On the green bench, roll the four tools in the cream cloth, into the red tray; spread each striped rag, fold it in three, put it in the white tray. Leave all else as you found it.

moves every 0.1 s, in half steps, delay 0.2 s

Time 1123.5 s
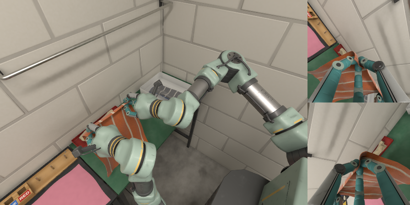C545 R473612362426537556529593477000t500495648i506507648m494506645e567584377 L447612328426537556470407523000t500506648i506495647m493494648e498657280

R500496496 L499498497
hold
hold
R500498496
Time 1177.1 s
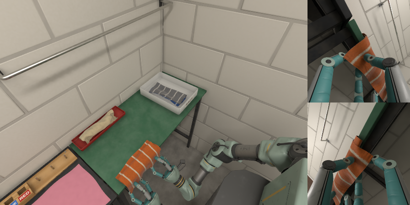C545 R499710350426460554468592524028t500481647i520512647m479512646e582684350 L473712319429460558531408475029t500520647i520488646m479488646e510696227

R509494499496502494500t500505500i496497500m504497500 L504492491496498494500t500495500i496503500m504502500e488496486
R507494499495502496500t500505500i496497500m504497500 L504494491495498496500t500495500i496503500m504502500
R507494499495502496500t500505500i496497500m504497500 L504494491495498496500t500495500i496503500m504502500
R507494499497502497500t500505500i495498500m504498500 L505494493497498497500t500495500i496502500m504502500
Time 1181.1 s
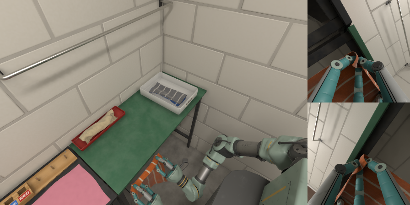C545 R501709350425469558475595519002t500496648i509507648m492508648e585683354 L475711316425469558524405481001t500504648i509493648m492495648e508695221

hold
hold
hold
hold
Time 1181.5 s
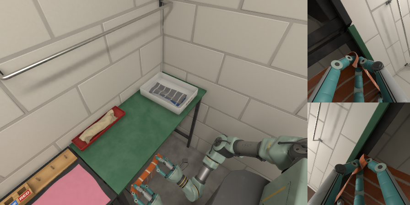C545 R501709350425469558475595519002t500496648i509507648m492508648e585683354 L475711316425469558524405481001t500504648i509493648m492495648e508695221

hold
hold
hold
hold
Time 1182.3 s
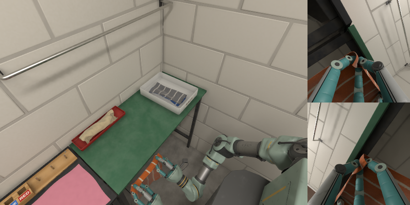C545 R501709350425469558475595519002t500496648i509507648m492508648e585683354 L475711316425469558524405481001t500504648i509493648m492495648e508695221

hold
hold
hold
hold
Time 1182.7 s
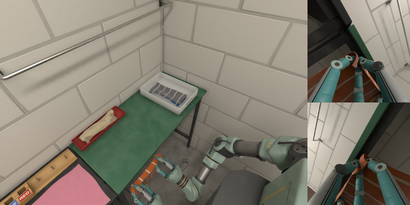C545 R501709350425469558475595519002t500496648i509507648m492508648e585683354 L475711316424469558524405481001t500504648i509493648m492495648e508695221

hold
hold
hold
hold
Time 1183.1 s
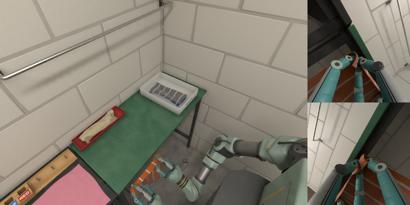C545 R501709350425469558475595519002t500496648i509507648m492508648e585683354 L475711316424469558524405481001t500504648i509493648m492495648e508695221

hold
hold
hold
hold
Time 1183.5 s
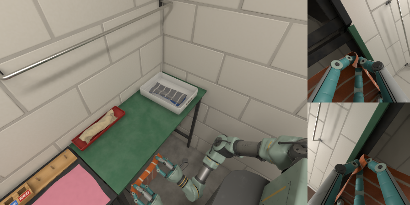C545 R501709350425469558475595519002t500496648i509507648m492508648e585683354 L475711316424469558524405481001t500504648i509493648m492495648e508695221

hold
hold
hold
hold
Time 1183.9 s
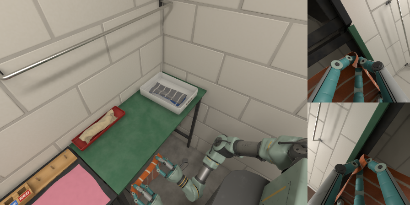C545 R501709350425469558475595519002t500496648i509507648m492508648e585683354 L475711316424469558524405481001t500504648i509493648m492495648e508695221

hold
hold
hold
hold
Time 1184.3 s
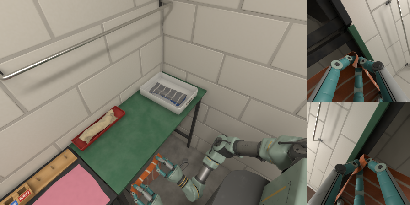C545 R501709350425469558475595519002t500496648i509507648m492508648e585683354 L475711316425469558524405481001t500504648i509493648m492495648e508695221

hold
hold
R503492497499500497500 L503492497499500497500
R505486493498500495500 L506486496497500497500
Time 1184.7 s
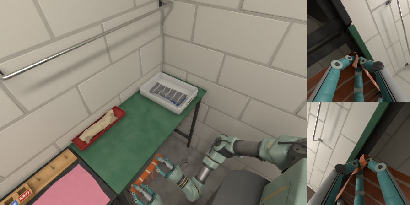C545 R501709350425469558475595519002t500496648i509507648m492508648e585683354 L475711316424469558524405481001t500504648i509493648m492495648e508695221

R506478492495500491500e499484519 L509478495494500493500
R507472490493500491500e499480523 L511470494493500491500
R507464490490500487500e500476530 L510462496492502488500
R506460492491500485500e501474533 L508456497490502487500
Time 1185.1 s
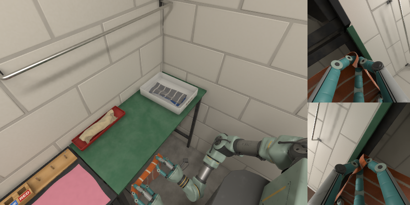C545 R502707350424473559478596517002t500497648i509507648m492508648e585680356 L475709316424473559522404483001t500504648i509493648m492495648e507695219

R502454494489500485500 L505450498488502486500
R502450496489500485500 L503446499488500486500
R501448498488500486500 L503446499489500485500
R501448498488500486500 L503446499489500485500
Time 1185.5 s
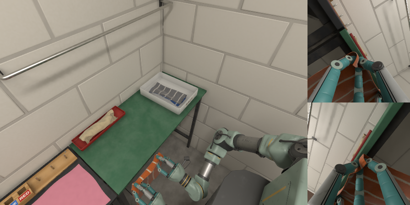C545 R502701349422483560487599511001t500497648i509507648m492508648e586676362 L476702315422482561514402489001t500504648i509494648m492495648e503693214

R500448500490500487500 L502446501490500487500
R498448499492500488500 L500446500491500490500
R497448501491500490500 L497446501491500490500t500479488
R496446500493500491500e490472519 L496446500491500490500
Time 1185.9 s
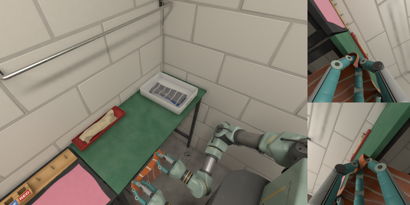C545 R502692349421495561496600503001t500497648i508507648m492508648e586671367 L476692315421494561505400497001t500504648i509494648m492495648e501692213

R496446500493500491500 L493446501491500490500
R493444501493500491500 L493446501493500491500e480488516
R495446502491500490500 L493446501493500491500
R494446504493500491500 L495446502493500491500
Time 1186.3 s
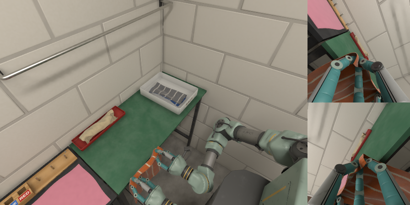C545 R501684349421501561501600499001t500497648i508507648m492508648e585667370 L475685316421501561499400501000t500504648i509493648m492495648e498690214

R497448503495500491500 L497446503495500491500
R495446502494500493500 L497446503494500493500
R495446502494500493500i477484483 L497446503494500493500
R495446502494500493500 L496446505494498493500
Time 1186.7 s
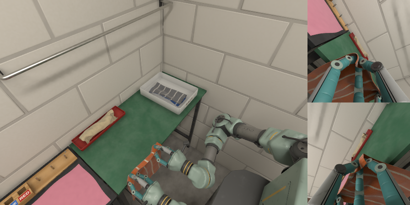C545 R500676350421509561507600495001t500497648i508507648m492508648e584664373 L474676316421508561494400505000t500504648i509493648m492495648e496689217

R497446503496500494500 L496448505496500494500
R497446503496502494500e484480508 L497448503496500494500
R497446503496500494500 L497446503496500494500
R495446502496500494500 L495446502494498493500
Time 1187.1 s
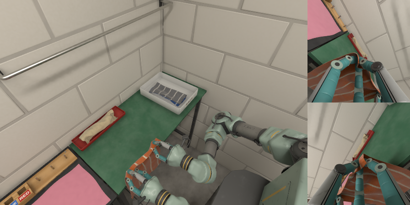C545 R499667350421514560511599492001t500497648i508507648m492508648e582661374 L473668317422513561490401508000t500504648i509494648m491495648e496688223

R495448502496500494500 L495446502494500493500
R495448502496500494500 L494448504496500494500
R495448502496500494500 L496446505496500494500
R495446502495500496500 L496448505
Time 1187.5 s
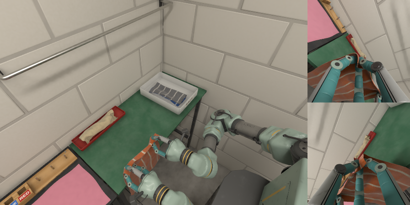C545 R498659351422518560515598489001t500497648i508507648m492508648e579658374 L472659318423519560485402512000t500504648i509494648m492495648e496688230

R494446504495500496500 L497446503495500496500
R494446504495500496500 L495446502495500496500
R494444504498500495500 L495446502496500494500
R495444502498500495500 L494444504498500495500
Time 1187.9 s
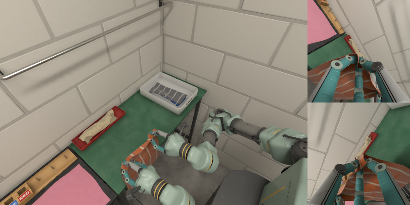C545 R497650352423523559518597486001t500497648i508507648m492508648e576656374 L471650319423522560483402514000t500504648i509494648m492495648e497686239

R495446502497500497500 L494446504498500495500
R495446502495500496500e473478497 L493446506497498497500
R494446504495502496500 L493448506495498496500
R491446505 L491448505495500496500
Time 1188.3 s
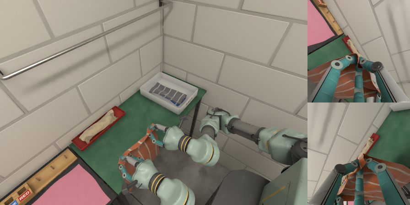C545 R495642353423526559521597484001t500497648i508507648m492508648e572654373 L470642320424526560479403516000t500504648i509494648m492495648e498683250

R491450507498500495500 L491450505495500496500
R489452506498500495500 L489450506497500497500
R488450508498500495500 L487450510498500495500
R485450509497500497500 L485450511
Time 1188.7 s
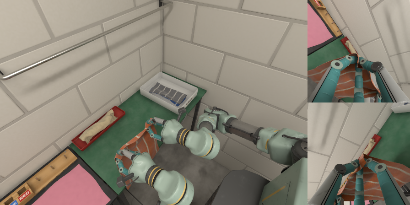C545 R494633355425529559524596482001t500497648i508507648m492508648e567650372 L468633321424529559477404518000t500504648i509494648m492495648e501678261

R481448514497500497500 L481450514497500497500
R476452516 L476452516
R473460517497500497500 L473460519497500497500
R473472519 L470472520
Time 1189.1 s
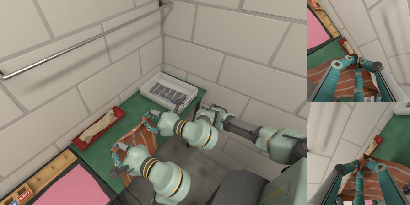C545 R490625357425533558526595480001t500497648i508507648m492508648e563644373 L465625324425532558475405520000t500504648i509494648m492495648e501672270

R469484522 L469484522
R468490524 L467492523
R467496523 L467498523
R469498522 L467500523
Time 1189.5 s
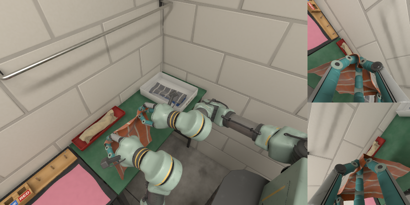C545 R485621361426534558527594479001t500497648i508507648m492508648e562638375 L460621328426534558473406521000t500504648i509494648m492496647e496667272

R474500520 L474500520
R481502514 L479500515
R491500507
hold
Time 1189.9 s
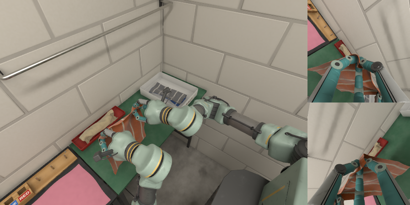C545 R480622365426534558527594479001t500497648i508507648m492508648e563637376 L454622332426534558473406521000t500504648i509494648m492496647e491664269

R501496498
hold
hold
hold
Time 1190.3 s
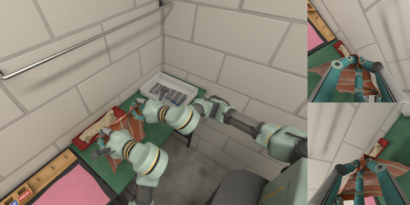C545 R479622366426534558527594479001t500497648i508507648m492508648e564636376 L453622333426534558473406521000t500504648i509494648m492496647e490664268

hold
R502496494
hold
hold
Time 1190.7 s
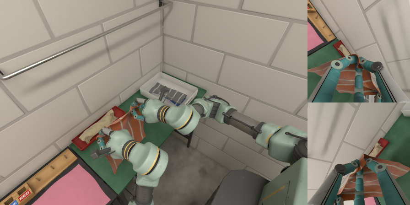C545 R479622366426534558527594479001t500497648i508507648m492508648e564636376 L453622333426534558473406521000t500504648i509494648m492496647e490664268

hold
hold
hold
hold
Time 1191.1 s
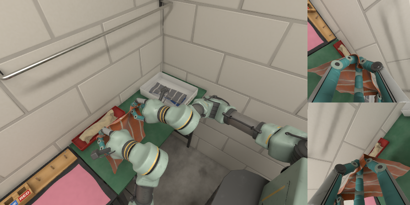C545 R479622366426534558527594479001t500497648i508507648m492508648e563636376 L453622333426534558473406521000t500504648i509494648m492496647e490664268

R489494506 L488494508
R477492514 L476492516
R469492522 L467490523
R468494524 L467492523
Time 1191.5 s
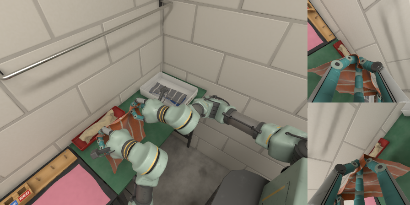C545 R477621367426534558527594479001t500497648i508507648m492508648e563636376 L452622334426534558473406521000t500504648i509494648m492496647e489663268

R471494522 L469494522
R474494520 L471494516500498500500m523512484
R480494516 L479494515
R485496511 L485496511
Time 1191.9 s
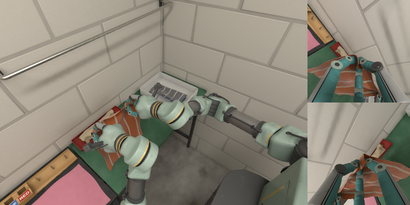C545 R471621372426534558527594479001t500497648i508507648m492508648e563633377 L445621339425534557473406521000t500504648i508493648m491496647e485659267

R489496506498500499500 L488496508500500500500
R492496503 L493496506
R497498501 L497498501
R501502498 L501500498
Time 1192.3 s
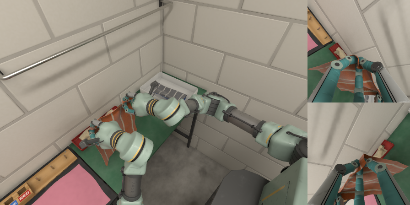C545 R469621373426535557528594479001t500497648i508507648m492508648e562632376 L443621341425534557473406521000t500504648i508493648m491496647e483657266

R503504497 L502504496
R504508495 L503506497
R504508495 L503510497
R504508495 L504510495
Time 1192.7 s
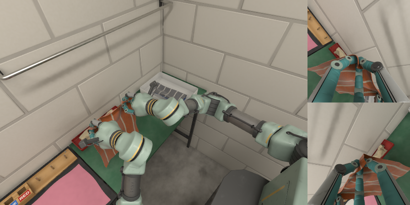C545 R469622374426535557528594479001t500497648i508507648m492508648e563632377 L443621341425534557473406521000t500504648i508493648m491496647e483658266

R507506494 L508508492
R510506491 L511506489
R516506487 L516504487
R520506483 L522504483
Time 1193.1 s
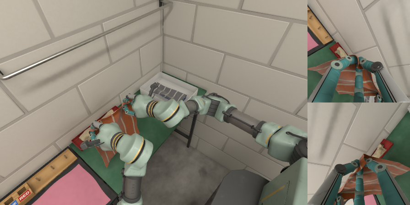C545 R469623373426535557528594479001t500497648i508507648m492508648e563634377 L444623340425534557473406521000t500504648i508493648m491496647e484659265

R526506480 L526506480
R526506479 L526506479
R529506478502500501500 L529508478
R530508476 L529508478
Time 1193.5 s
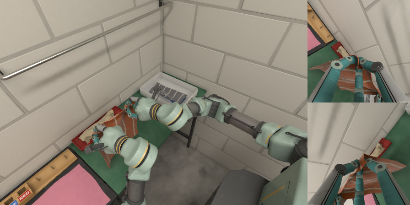C545 R474625370426535557528594479001t500497648i508507648m492508648e564636376 L448625337425534557473406521000t500504648i508493648m491496647e486662264

R532510475501500503500 L532510475502500501500
R536512472501500503500 L535510474
R537510470 L537512470501500503500
R537512470501500503500 L537512470501500503500
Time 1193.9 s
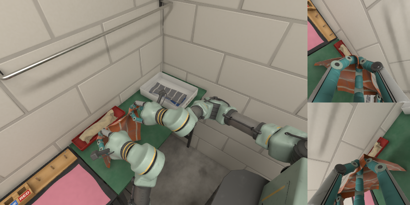C545 R478627366425533558526594479001t500497648i508507648m492508648e565640376 L453627333425533558473406520000t500504648i508493648m491496647e489667264

R534512471501500503500 L536512472501500503500
R533512473503500503500 L533512473501500503500
R532512475 L532510476503500503500
R530510476 L529512478
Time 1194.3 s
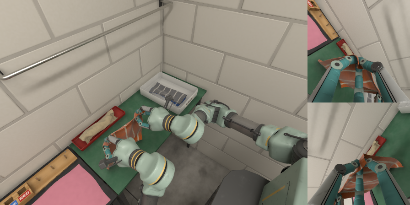C545 R484630362425532558525595480001t500497648i508507648m492508648e567644375 L459629329425532558475405520000t500504648i508493648m491496647e493672262

R527510477502500501500 L527510477
R526510479 L526512479501500503500
R526510479503500503500 L526510479
R526510479 L526510480501500503500
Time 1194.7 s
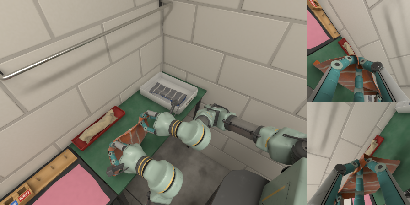C545 R489632358424530558524595481001t500497648i508507648m492508648e567649373 L463632325425530558476405518000t500504648i508493648m491496647e496676260

R525510478 L524510480502498501500
R524510480501502503500 L523510481504500502500
R521510481 L522512483
R520510483503500503500 L520510483503500503500
